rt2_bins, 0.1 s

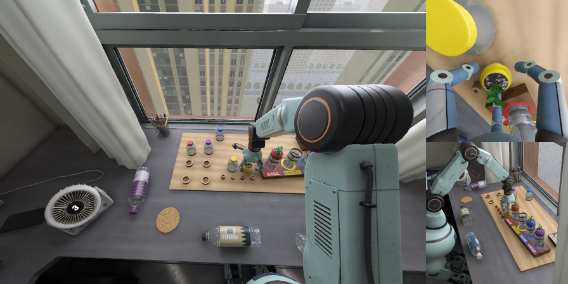R 469 32 45, 0 -1 -100, 58 -81 0, 71, tips 0 -44 147, 38 22 147, -38 22 146. Base. Camera 55 212 691, 67 1 -74, 2 -100 0

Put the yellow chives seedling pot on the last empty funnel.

0 128 128 128 128 128 128 130 128 130 128 125 126 128 130 127 128 128 128 128
